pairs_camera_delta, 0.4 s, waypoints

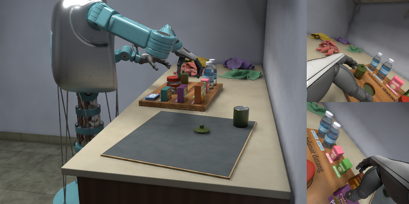R 166 -126 1643, 2 96 28, 100 -2 -1, 72, tips 15 3 125, 24 92 125, 6 90 125. L 52 -194 1940, 67 59 -44, -66 23 -71, 91, tips 15 6 124, 21 -99 125, 4 -100 125. Base. Camera 484, -2 -96 -28

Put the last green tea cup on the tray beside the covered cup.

R: position x=+67 y=+34 z=-129 rotation rx=-0.3 ry=-6.5 rz=-2.2 grip=+1 thumb thumb_x=+0 thumb_y=+0 thumb_z=+0 index index_x=+0 index_y=-1 index_z=+0 | L: position x=-31 y=-74 z=+122 rotation rx=+1.5 ry=-14.2 rz=-1.3 grip=-1 thumb thumb_x=+0 thumb_y=+0 thumb_z=+0 index index_x=+0 index_y=-1 index_z=+0 middle middle_x=+0 middle_y=-1 middle_z=+0
